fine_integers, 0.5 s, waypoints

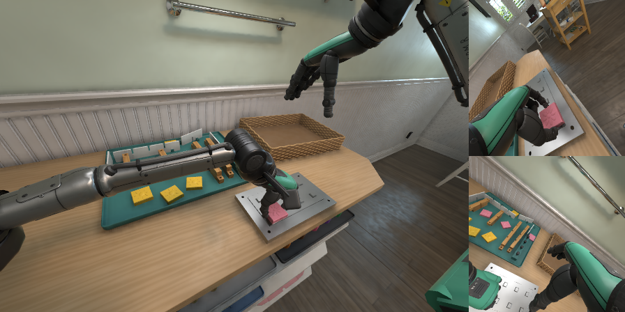R 444 -359 293, 0 0 -100, 100 0 0, 96, tips 15 -12 123, 21 106 124, 4 106 125, -13 107 122, -28 104 102. L 369 -279 53, 1 -2 -100, -6 100 -2, 28, tips 15 -18 124, 16 -76 125, 6 -45 62, -10 -42 56, -22 -42 51. Base. Head -26 24. Camera 168 -40 397, 73 -39 -56, -43 -90 8
44360,-35853,29301,-22188,-22204,-52,9600,1494,-1203,12306,2111,10565,12424,395,10633,12532,-1254,10669,12163,-2815,10436,10223,36894,-27937,5280,-933,31278,-337,2765,1511,-1775,12438,1561,-7559,12521,622,-4522,6232,-1045,-4249,5583,-2195,-4171,5121,0,0,0,-4477,4253

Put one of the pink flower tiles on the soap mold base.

44364,-35847,29321,-22189,-22205,-50,9600,1492,-1200,12307,2112,10562,12425,393,10631,12533,-1256,10666,12164,-2815,10434,10224,37516,-27995,3848,-1063,31159,-273,1210,1628,-3537,12128,1721,-5862,12208,624,-4444,6283,-1067,-4275,5547,-2122,-4087,5198,1,-2,0,-4477,4253
